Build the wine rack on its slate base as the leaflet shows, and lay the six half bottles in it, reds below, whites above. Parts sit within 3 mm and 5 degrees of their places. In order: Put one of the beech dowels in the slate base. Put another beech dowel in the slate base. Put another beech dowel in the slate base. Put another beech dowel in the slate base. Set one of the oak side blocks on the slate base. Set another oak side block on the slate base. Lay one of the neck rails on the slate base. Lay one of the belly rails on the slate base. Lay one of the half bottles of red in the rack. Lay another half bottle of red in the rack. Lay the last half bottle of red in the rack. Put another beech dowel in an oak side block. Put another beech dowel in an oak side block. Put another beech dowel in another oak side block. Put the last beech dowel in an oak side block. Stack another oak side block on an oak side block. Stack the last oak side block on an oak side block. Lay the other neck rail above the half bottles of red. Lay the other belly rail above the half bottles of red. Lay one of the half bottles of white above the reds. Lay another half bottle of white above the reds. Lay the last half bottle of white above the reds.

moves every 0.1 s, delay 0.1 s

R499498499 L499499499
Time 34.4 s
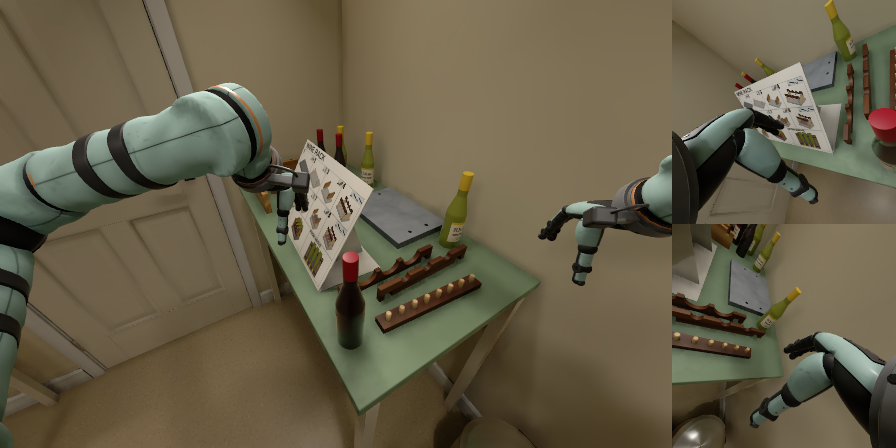C536 R584568321500600500522500598081t513490603i518589604m503590605e626534240 L479561338500600500478500402081t513510603i518411604m503410605e402536304 E513528

R499495498 L499496498e500496500
R500489498e499491499 L499488498e499483495
R500481497501500500500e498483498 L499480497501500500500e499471491
R499474497e497476498 L499474497e499466490
R499471497e496474499 L500471497e501467492
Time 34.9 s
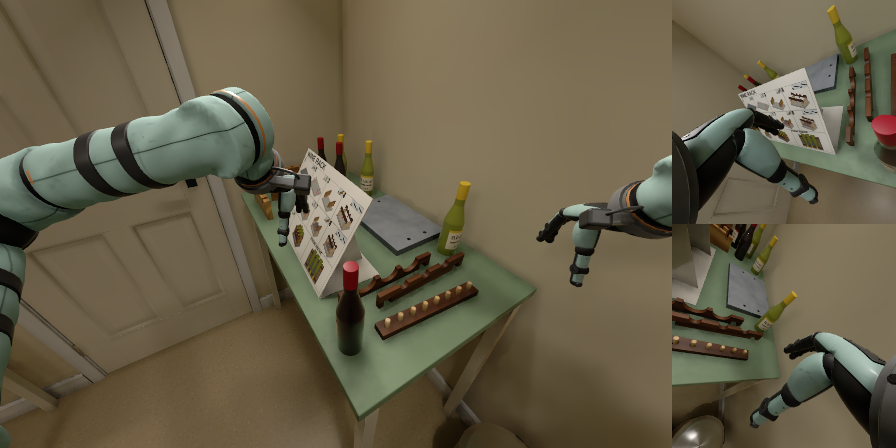C534 R584568323500600501522499598081t513490603i518589604m503590605e626536242 L479561340500600501478501403081t513510603i518411604m503410605e402535304 E513528

R499471499e496475500 L500471499e502469493
R500475501e496477500 L500475501e501473494
R500480501e497480500 L500481501e501478495
R499484500e498483500 L500484500e500481496
R500483499e498482500 L499482499e500481497
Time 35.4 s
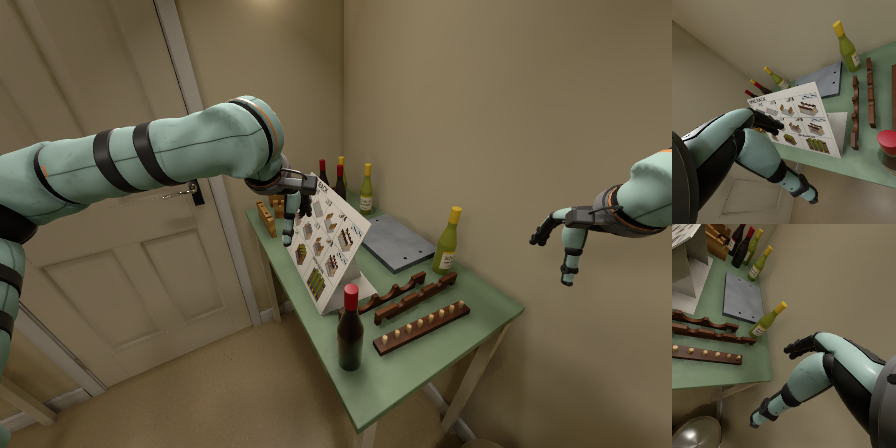C532 R586567329500600500522500598081t513490603i518589604m503590605e625535246 L481560346500600500478500403081t513510603i518411604m503410605e404531306 E513528

R500482499e498480500 L499482499e500479497
R499486499500500500500e498482501 L499487499e501481497
Re498490502 Le501488498
R500500500 L500499500499500500500
hold
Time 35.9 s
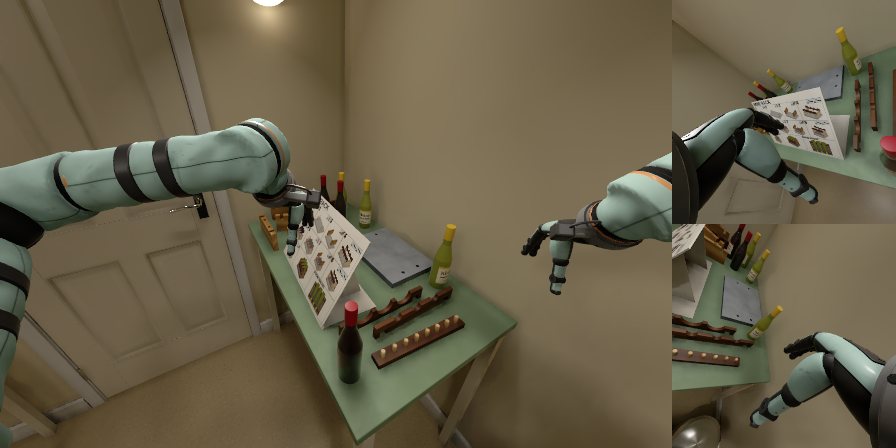C530 R587571333500600500522500597081t513490603i518589604m503590605e625535250 L482564350500600500478500403081t513510603i518411604m503410605e404531308 E513528

hold
hold
hold
B501505500
L499498498 B502514501
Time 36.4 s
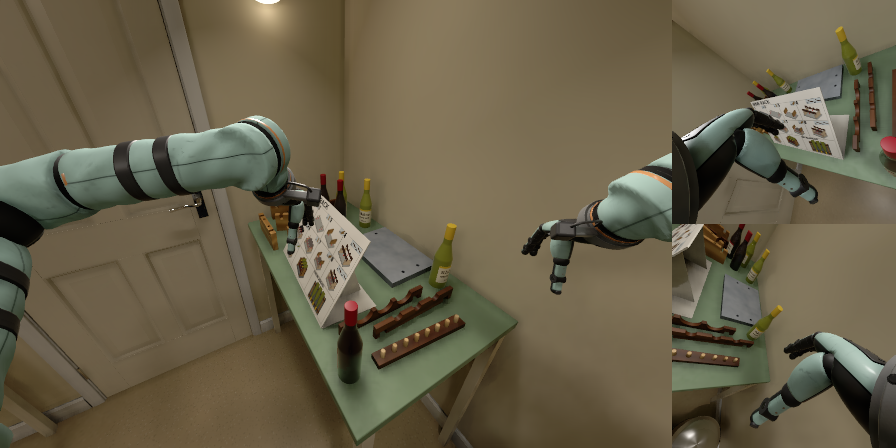C531 R587571333500600500522500597081t513490603i518589604m503590605e625535249 L482564350500600500478500403081t513510603i518411604m503410605e404530307 E513528

B503525501
B504536501
B505545502
B506552503
B507558503
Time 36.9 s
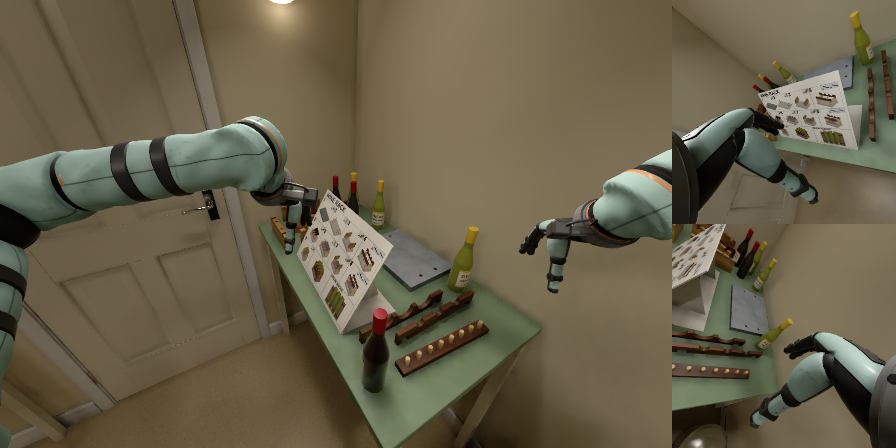C531 R585571333500600500522500598081t513490603i518589604m503590605e626535249 L481564350500600500478500403081t513510603i518411604m503410605e405531306 E513528

B507563503
B507565503
B507565503
B507563503
B507560503
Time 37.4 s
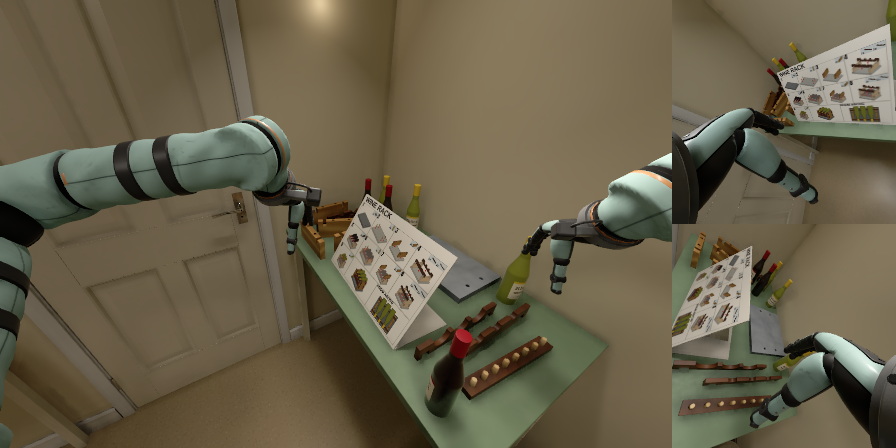C531 R587571333500600500522500597081t513490603i518589604m503590605e629535248 L482564350500600500478500403081t513510603i518411604m503410605e408530306 E513528

B507555502
B506548502
B504540502
B503530501
B503519501
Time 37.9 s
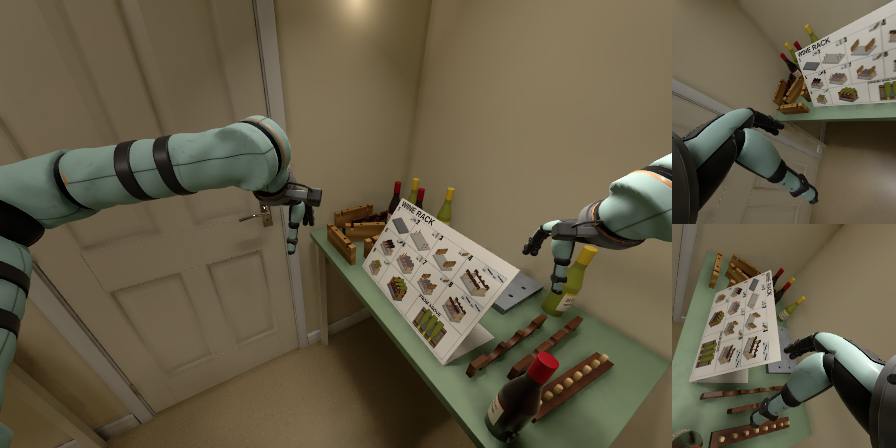C531 R587571332500600500522500597081t513490603i518589604m503590605e629535247 L482564349500600499478500403081t513510603i518411604m503410605e408530306 E513528

hold
B504502500
B510503500
B519506501
B527508501
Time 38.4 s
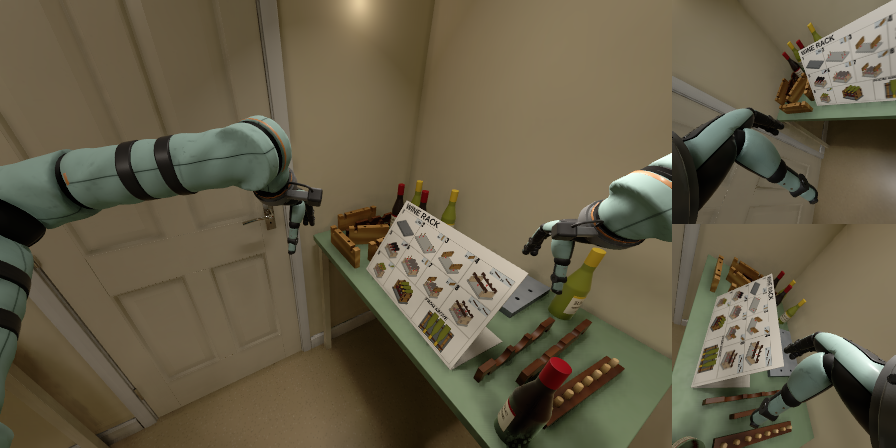C530 R587571333499600501522499597081t513490603i518589604m503590605e624535250 L482563350500600500478500403081t513510603i518411604m503410605e404530309 E513528

B535510501
B542512502
B548514502
B553515502
B557516502
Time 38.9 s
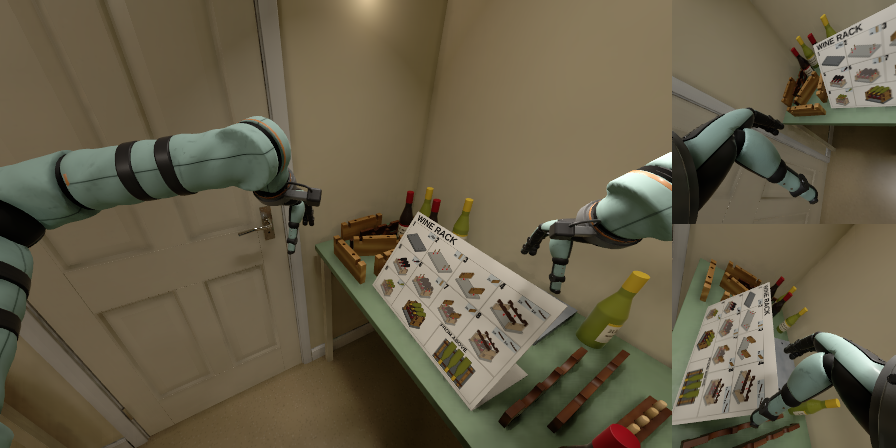C531 R587571333500600500522500598081t513490603i518589604m503590605e626535247 L482564350500600500478500403081t513510603i518411604m503410605e405530305 E513528

B560518503
B562519503
B564519503
B564519503
B562518502
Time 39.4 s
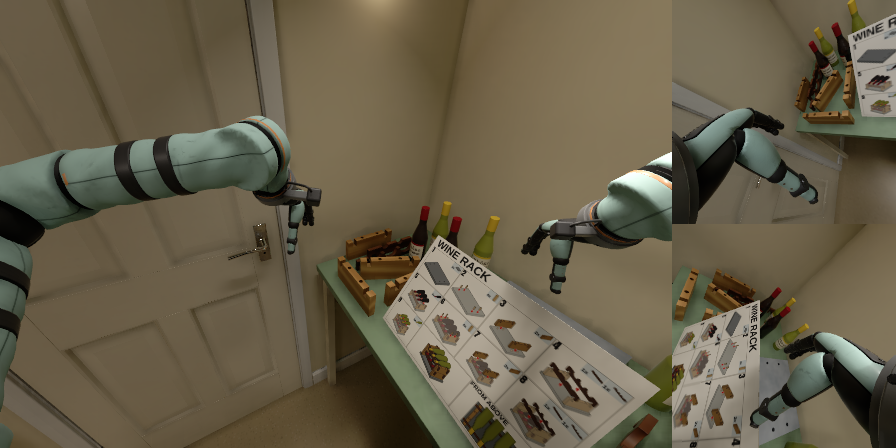C531 R587571333500600500522500598081t513490603i518589604m503590605e626535245 L482564350500600500478500403081t513510603i518411604m503410605e405530304 E513528

B559517502
B556517503
B552515502
B546513502
B539512502
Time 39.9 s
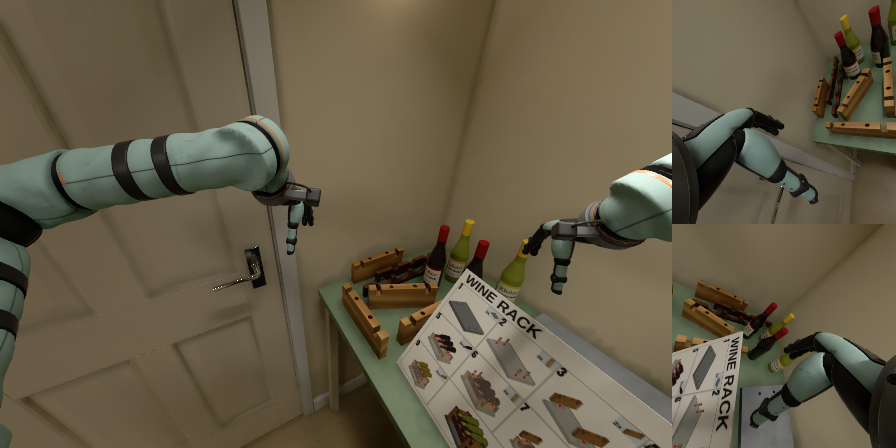C531 R587571332500600500522500597081t513490603i518589604m503590605e625535245 L482564349500600499478500403081t513510603i518411604m503410605e405530304 E513528

B533510501
B525507501
B517505501
B508503500
hold
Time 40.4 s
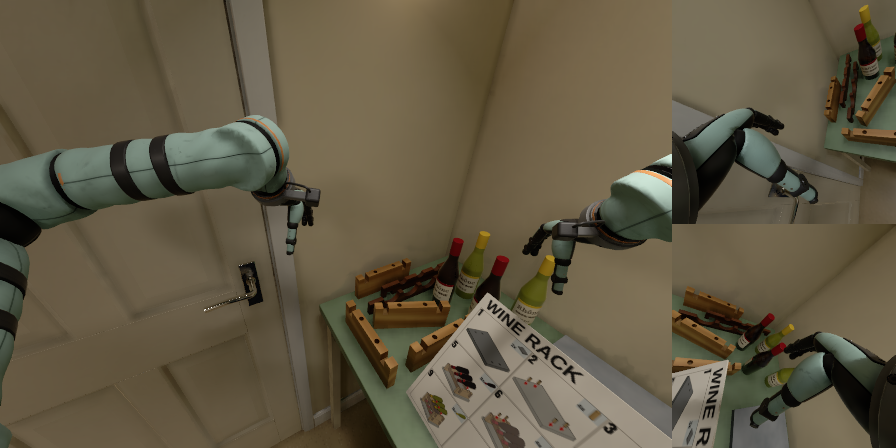C531 R586571332500600500522500598081t513490603i518589604m503590605e625535246 L482564349500600499478499403081t513510603i518411604m503410605e404530305 E513528

hold
hold
hold
hold
hold
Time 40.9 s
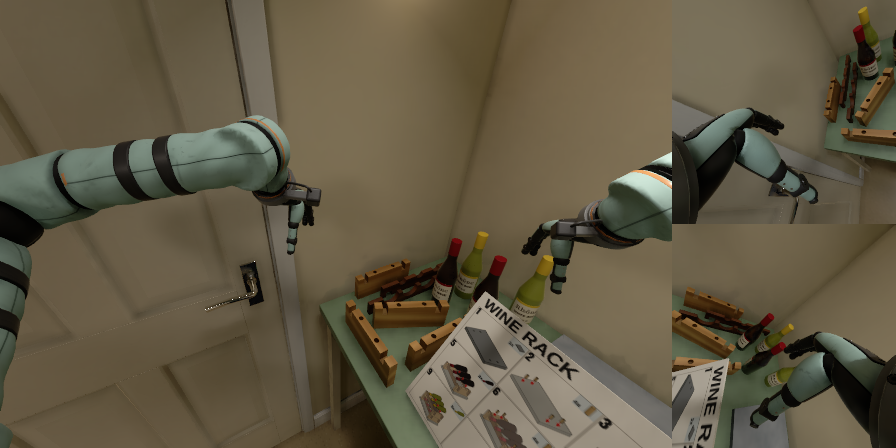C531 R587571333500600500522500598081t513490603i518589604m503590605e625535250 L482564350500600500478500403081t513510603i518411604m503410605e404530308 E513528

hold
hold
hold
E490504
E466514
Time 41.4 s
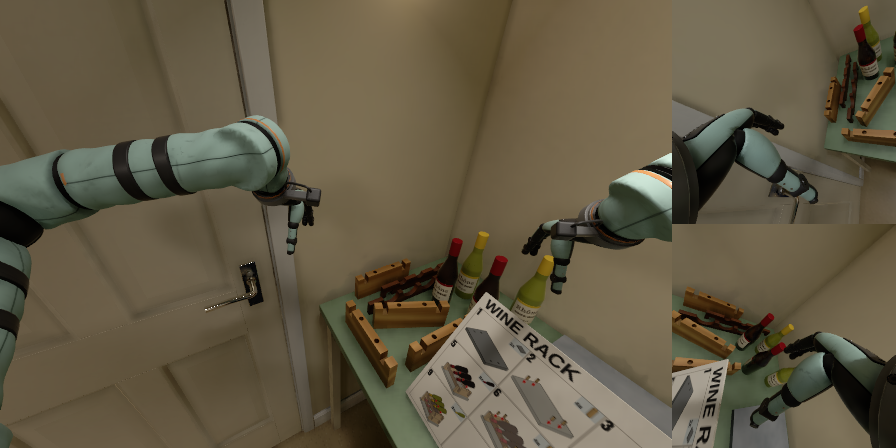C531 R586571333500600500522500598081t513490603i518589604m503590605e625535249 L482564349500600500478500402081t513510603i518411604m503410605e404530307 E513528

E433527
E402539
E382547
E379548
E393543
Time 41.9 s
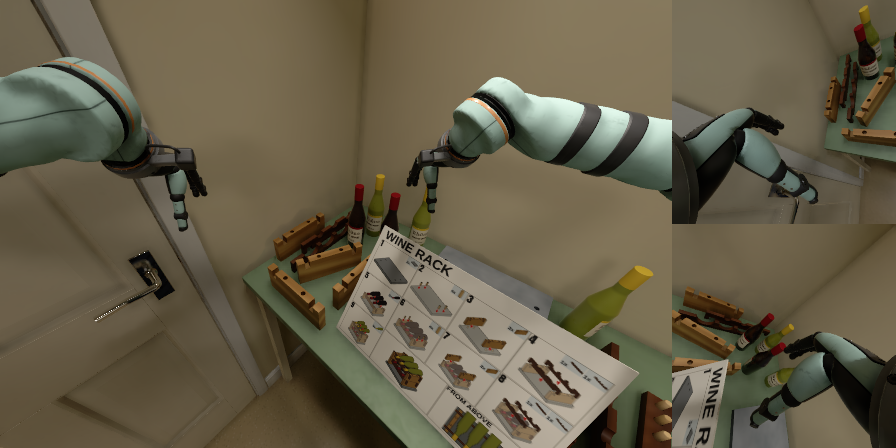C541 R534567361500600500479500598081t513490603i518589604m503590605e604531302 L432560332500600500521500402081t513510603i518411604m503410605e380526261 E488538

E423531
R500499499 L500499499
hold
hold
hold
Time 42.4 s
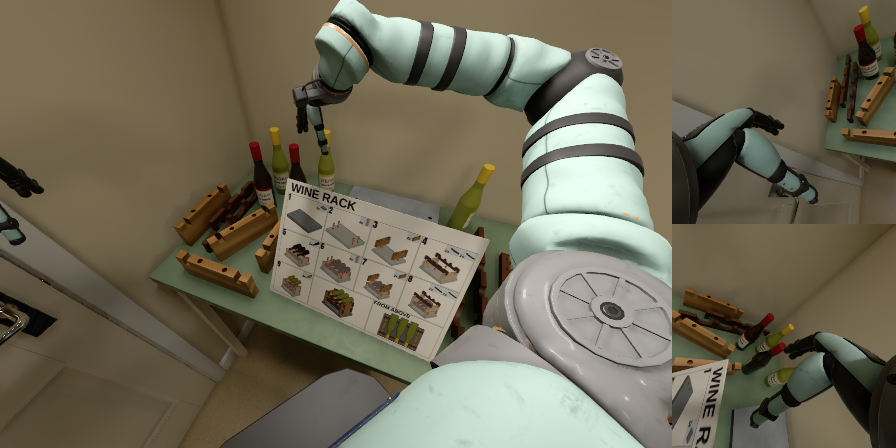C548 R488565367500600500448500585081t513490603i518589604m503590605e574529334 L401558306500600500552500415081t513510603i518411604m503410605e375524222 E469546

hold
hold
hold
hold
hold
Ri501500500m501500500
Ri502500500m502500500
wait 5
R511505500499505500500t500504501i500492501m500495500
R523511502498511500500t500510501i500487501m500489500
R531516502498515500500t500511501i500486501m500488500
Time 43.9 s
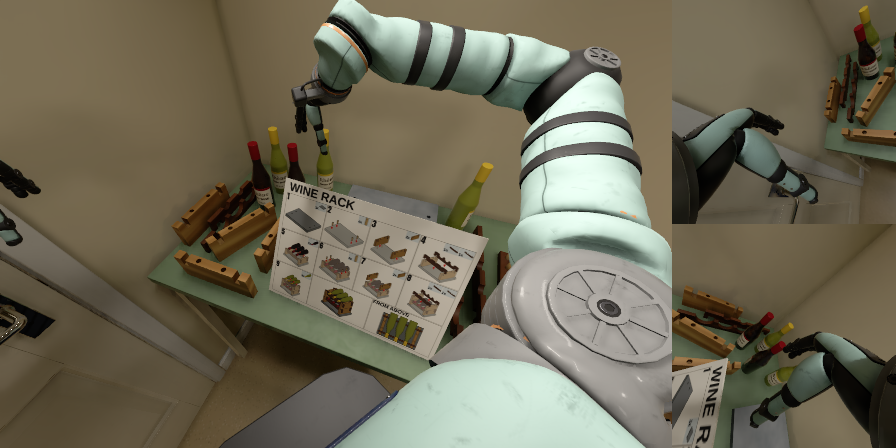C548 R490566367500600499450500587081t513490604i520587605m505589605e575529333 L401558305500600500552500415081t513510603i518411604m503410605e376524221 E468546

R536519502497517499500t500513500i500489500m500488500
R538519502497517499500t500511500i500489500m500488500
R538518502497518499500t500511500i500489500m500488500
R537518501496518498500t500513500i500489500m500488500
R537518501497518498500t500511500i500495500m500488500
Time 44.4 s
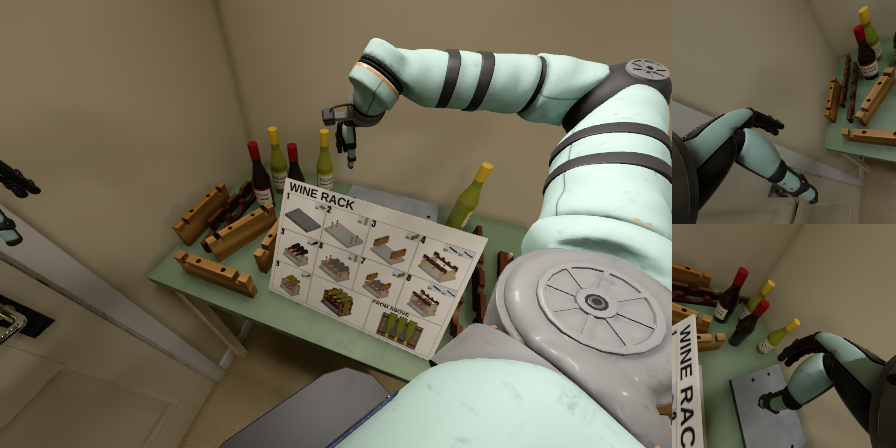C548 R508576369499600494480505598048t513508605i520567606m505570605e586531328 L401557305500600500552500415081t513510603i518411604m503410605e375524221 E468546

R537518501497518498500t500510500i500494500m500495500
R537518500497518498500t500503500m500495500
R537518499497518498500t500503500
R537518499497518498500t500506499i500496499m500495499
R536518500497517497500t500502500i500499500m500499500
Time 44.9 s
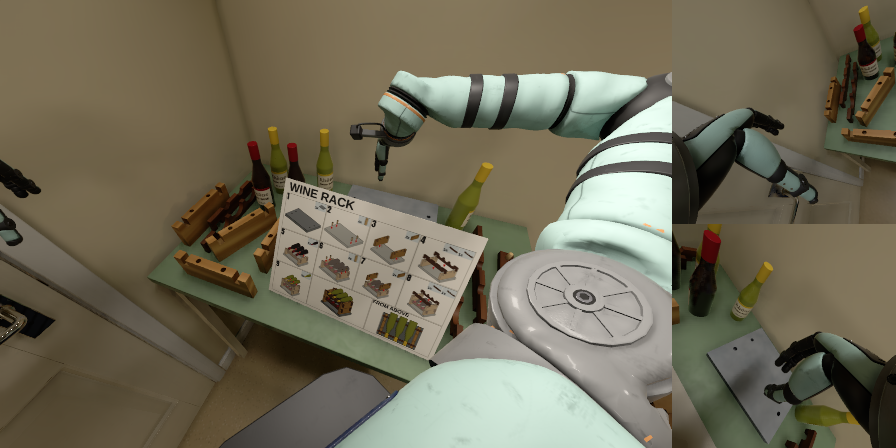C548 R529587369499599488514512598027t513519605i520558606m505559605e595531321 L401558305500600500552500415081t513510603i518411604m503410605e375524221 E468546

R536519500498517497500
R535520500498518497500
R535520500498518498500
R536521500499518498500
R537522500499518497500
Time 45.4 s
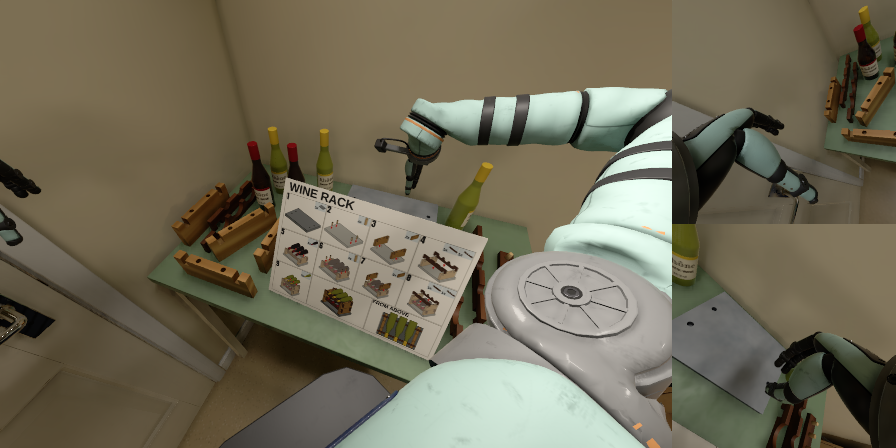C548 R549599370498599484547515587023t513522605i520557606m505557605e600532316 L401558306500600500552500415081t513510603i518411604m503410605e375524221 E468546

R537522499500518497500
R538522498500518497500
R540523496501518496500
R542523495502518496500
R543522492502517497500
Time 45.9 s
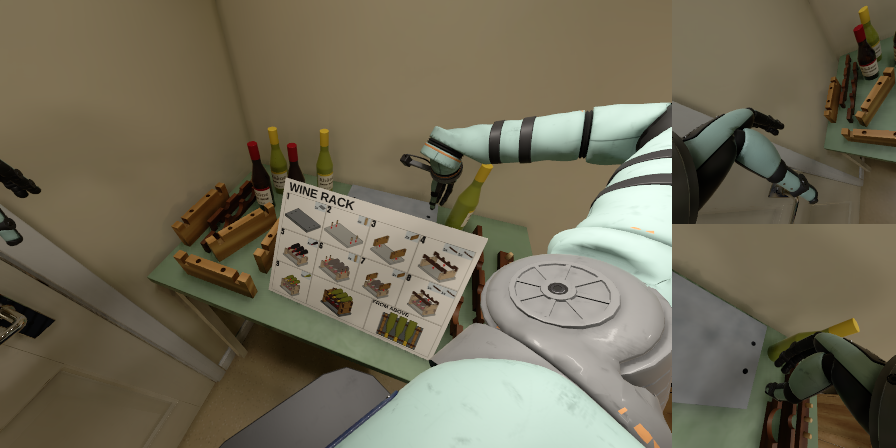C548 R570612370498599484574512566023t513521605i520557606m505557605e602533314 L401557306500600500552500415081t513510603i518411604m503410605e375524221 E468546

R544521489502517497500
R546519487503516497500
R546517485504515497500
R546515482504515498500
R545513481504514498500
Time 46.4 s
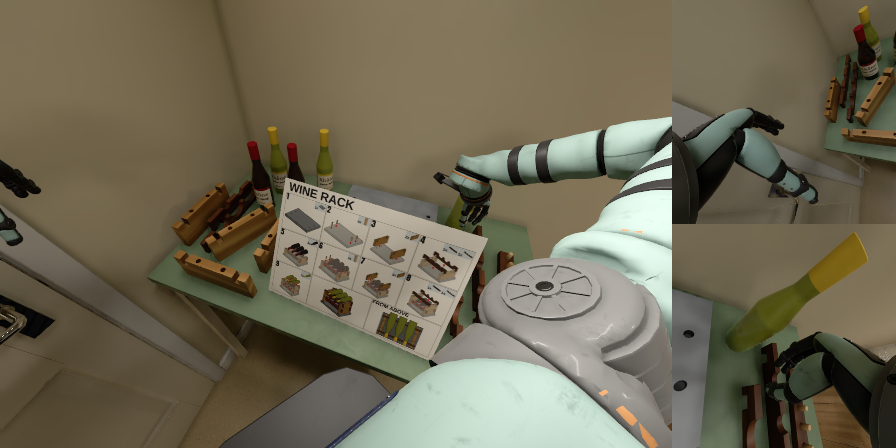C548 R595625364498599489592506540023t513521605i520557606m505557605e605533310 L401557306500600500552500415081t513510603i518411604m503410605e375524221 E468546

R544512480505513498500
R542511480505512498500
R536508482504510499500
R530506485503509499500
R523504488502507499500
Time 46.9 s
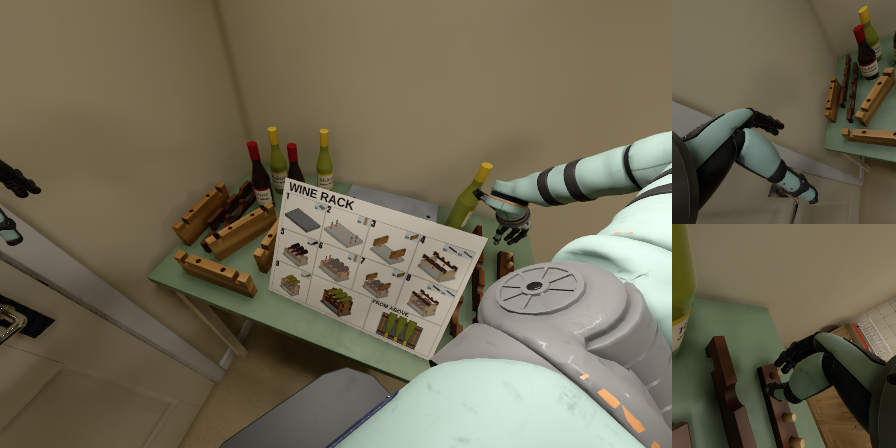C548 R618632355499600498599501517023t513521605i520557606m505557605e608531305 L401557306500600500552500415081t513510603i518411604m503410605e375524221 E468546

R515503491501504499500
R508501494501502499500
hold
hold
hold
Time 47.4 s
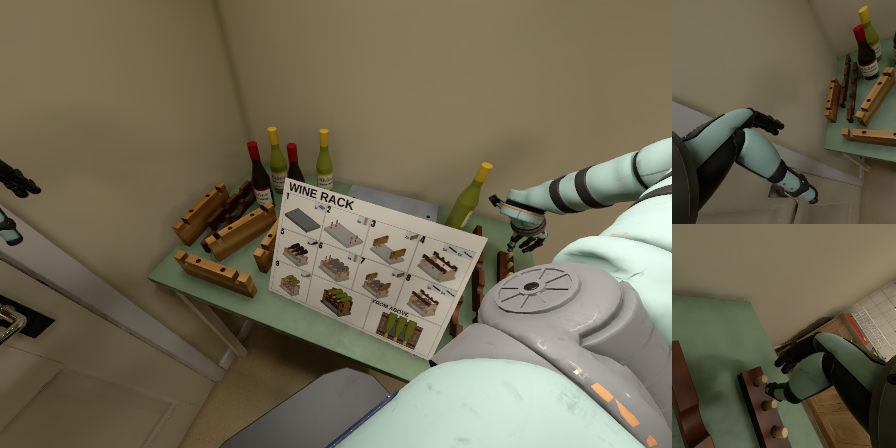C548 R626634351500600500600500509023t513521605i520557606m505557605e608531305 L401558306500600500552500415081t513510603i518411604m503410605e375524221 E468546

hold
R500498499
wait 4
R499497498
hold
R499497498
hold
hold
R500509500500500501500
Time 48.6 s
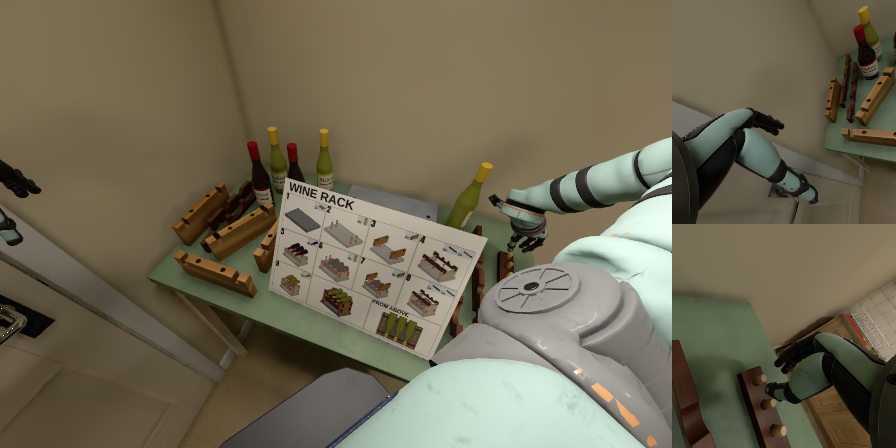C548 R626634351500600500600500509023t513521605i520557606m505557605e608530304 L401557306500600500552500415081t513510603i518411604m503410605e375524221 E468546

R500520502
R500520501
R500514500500501500500
R499506499
R499500498
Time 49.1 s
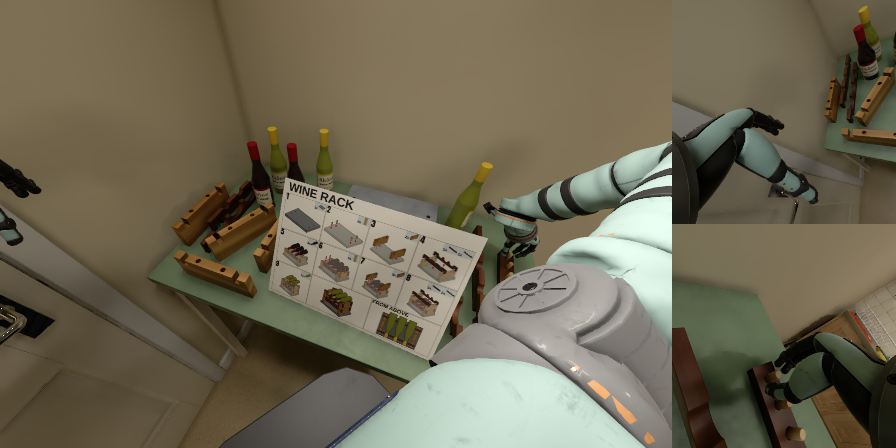C548 R626642352499600500600501509023t513521605i520557606m505557605e607537308 L401557306500600500552500415081t513510603i518411604m503410605e375524221 E468546

hold
hold
hold
hold
hold
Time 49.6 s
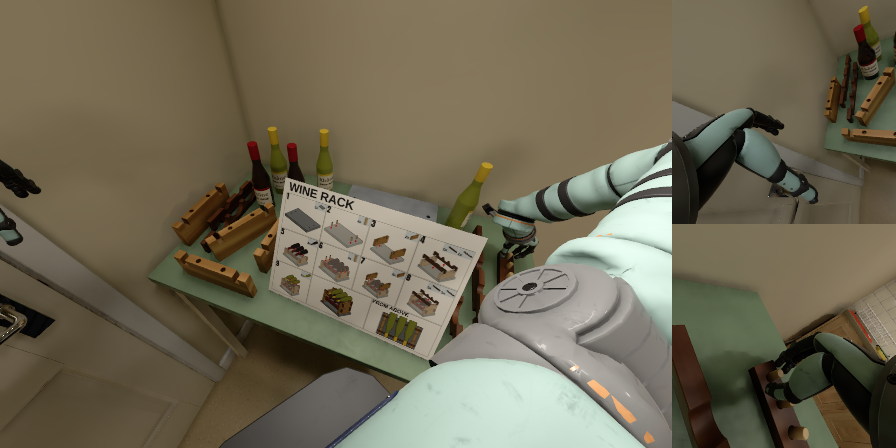C548 R626643352499600500600501509023t513521605i520557606m505557605e607537309 L401557306500600500552500415081t513510603i518411604m503410605e375524221 E468546

Rt500505500i500494500m500495500
hold
Rt500505500i500494500m500495500
Rt500505500i500493500m500495500
Rt500505500i500494500m500495500
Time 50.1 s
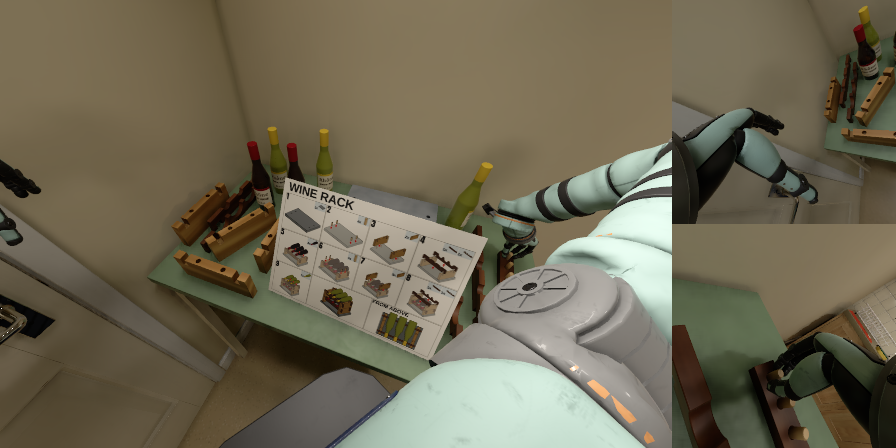C548 R626643352499600500600501509013t513526605i520551606m505552605e607537309 L401557306500600500552500415081t513510603i518411604m503410605e375524221 E468546

Rt500505500i500493500m500494500
Rt500505500i500493500m500494500
Rt500504499i500497499m500498499
Rt501510496i499495497m500496497
Rt501516494i498495497m500494496
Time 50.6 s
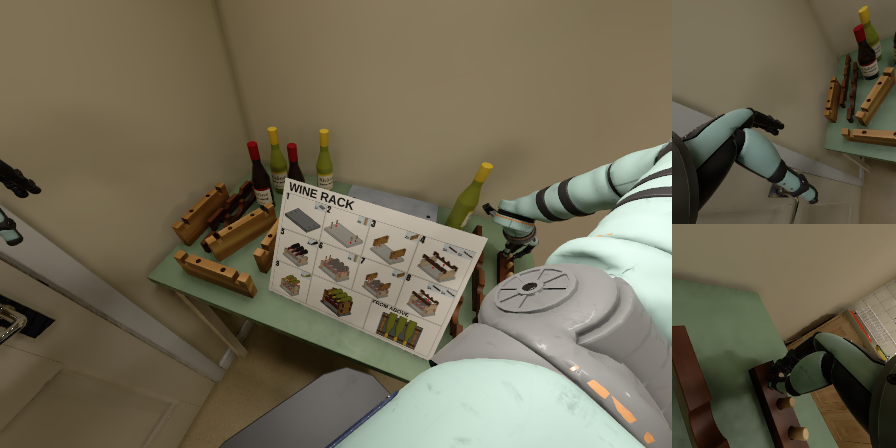C548 R626642352499600500600501509005t513529605i520544606m505548606e607537309 L401557306500600500552500415081t513510603i518411604m503410605e375524221 E468546

R500493498t502515495i499497498m500495497
R499482499t502511496i499499498
R489476503499501500500i500500499
R473478509498502499500
R461482514497503498500i499496498m499492496
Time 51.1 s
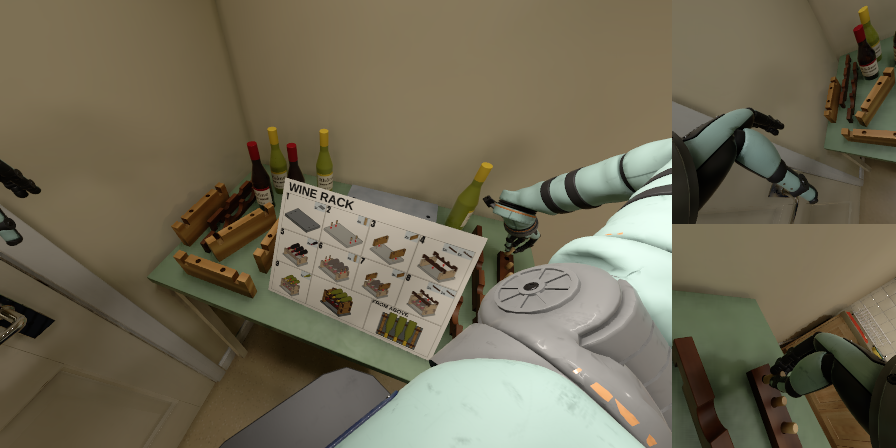C548 R622636353500600499600500508003t513532604i520544605m506550606e607533307 L401557306500600500552500415081t513510603i518411604m503410605e375524221 E468546

R455484517496504498500t501511496i498495498m499491496
R454486519497505499500t501512495i498494497
R454488520497505499500m499491496e484511523
R454492521498504500500m499490496e480512526
R454496522499504501500e479517526
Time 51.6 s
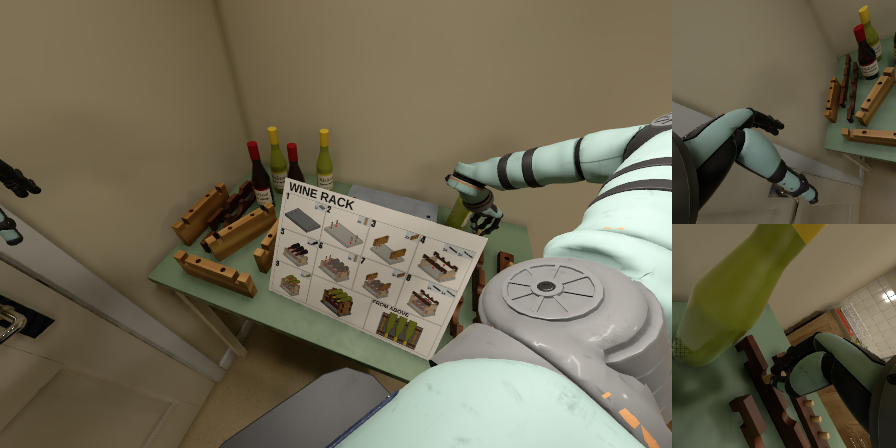C548 R598628364502600493600498500002t513532604i520544605m505549605e603538314 L401557306500600500552500415081t513510603i518411604m503410605e375524221 E468546

R456501519501504502500e479519524
R459506515503504502500e479516520
R465510511504503501500e480515518
R472512507505502500500
R480512505504502500500
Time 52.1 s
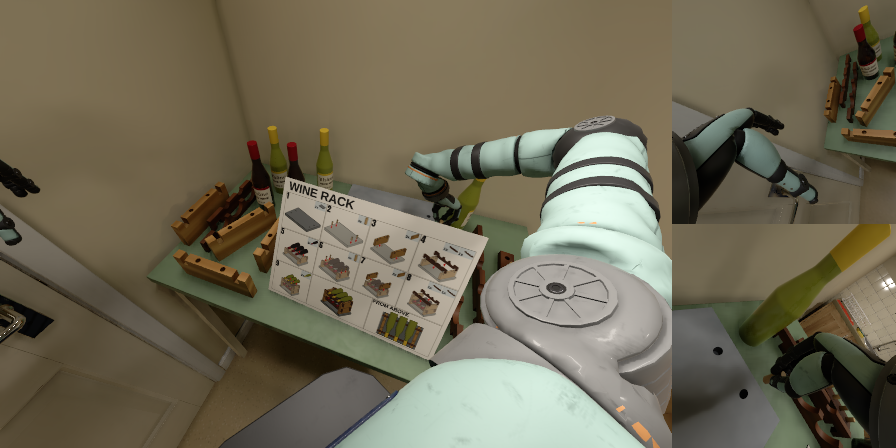C548 R576631373499600497600500493002t513532604i520544605m504549606e592546326 L401557305500600500552500415081t513510603i518411604m503410605e375523221 E468546

R489511502
R496508500501500500500
hold
R500499499501500500500
hold
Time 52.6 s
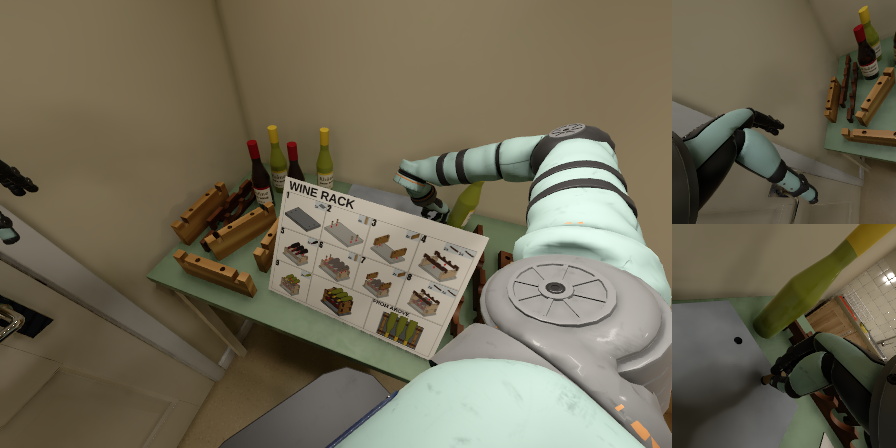C548 R572636374500600499600500491002t513532604i520544605m504549606e588550329 L401557305500600500552500415081t513510603i518411604m503410605e375523221 E468546

hold
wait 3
Rt500512496i499495499m500490495
hold
hold
hold
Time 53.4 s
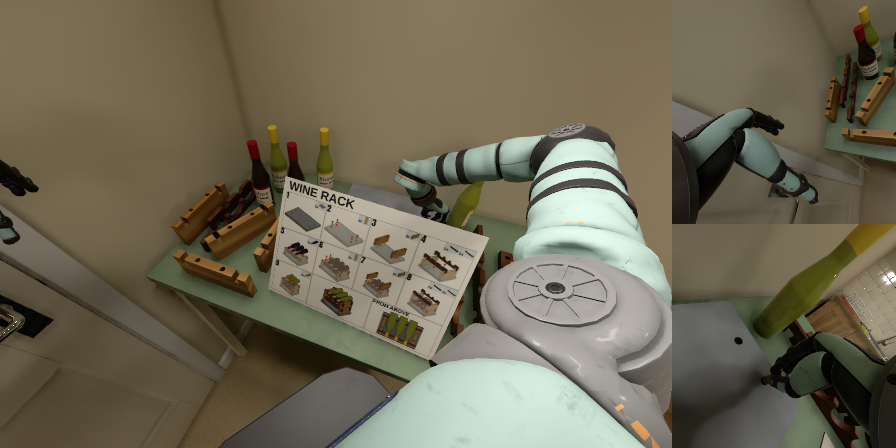C548 R572636374499600500600500491002t513532604i520543605m504548606e588550329 L401557305500600500552500415081t513510603i518411604m503410605e375524221 E468546

R500498499499500499500
R500500500494500497500
R499502501490500495500
R499502501493500496500
R499501500
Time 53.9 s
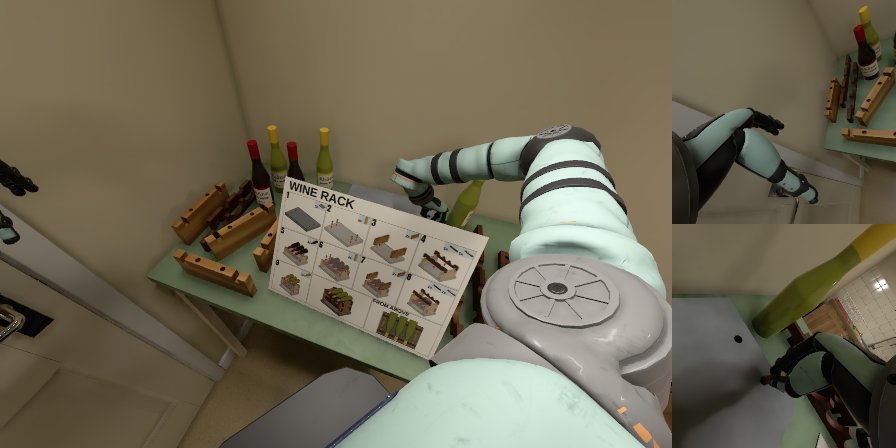C548 R572637375504600491600496491001t513532604i520543605m504548606e584552332 L401557305500600500552500415081t513510603i518411604m503410605e375524221 E468546

R499501499
R500501498
R500501498
R500501499
R500502499
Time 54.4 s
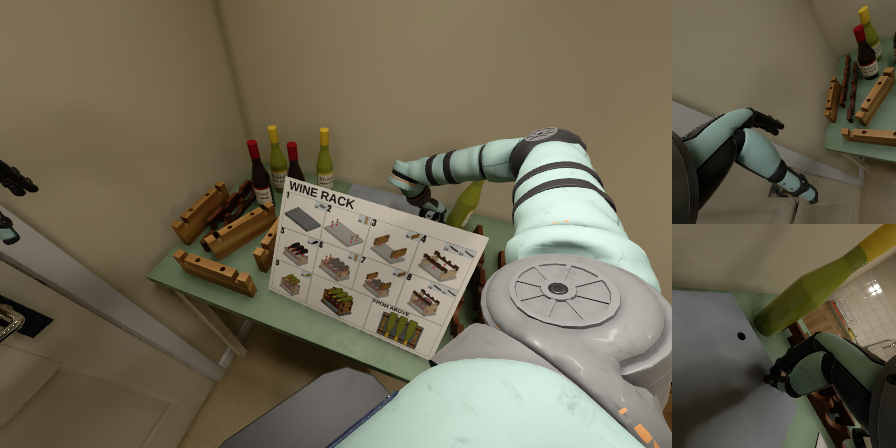C548 R572639375505599489599494492001t513532604i520543605m504548606e582553333 L401557305500600500552500415081t513510603i518411604m503410605e375523221 E468546

R500503499
R500504498
R500503498m500489494
R500503499
R499503499
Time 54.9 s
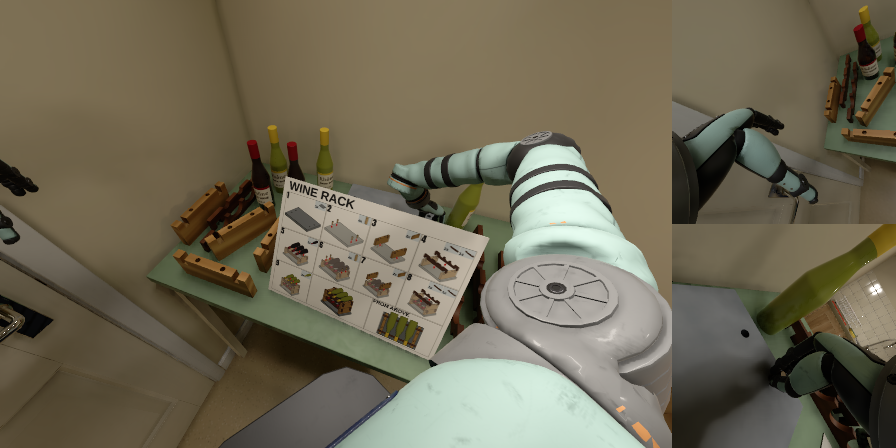C548 R572641375505599489599494492001t513532604i520543605m504548605e582555333 L401557305500600500552500415081t513510603i518411604m503410605e375524221 E468546

hold
R500499498
hold
hold
R500500498t500509497i499498499m501492496
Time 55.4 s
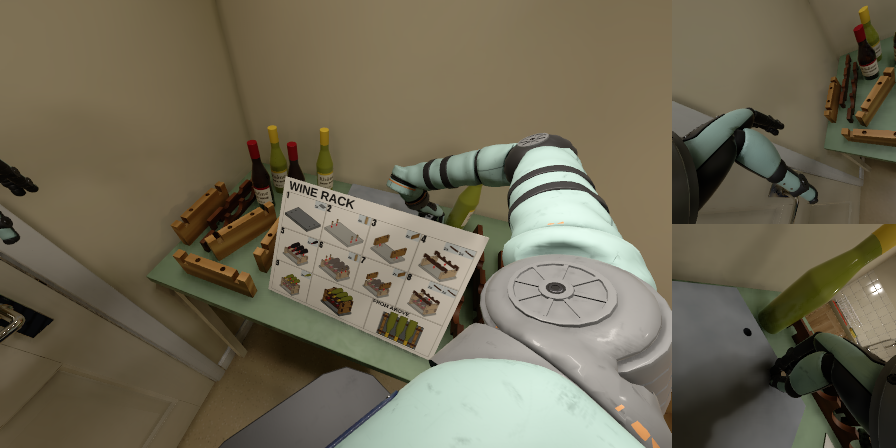C548 R572642375505599490599494492001t513532604i520542605m504548605e581556333 L401557305500600500552500415081t513510603i518411604m503410605e375524221 E468546

Rt500503499i500499500m500497499
Rt500499500i500501500m499500500
R500499499t500499500i500501500m499501500
Rt500498500i500502500m500502500
R500497498t500497500i500503500m500502500
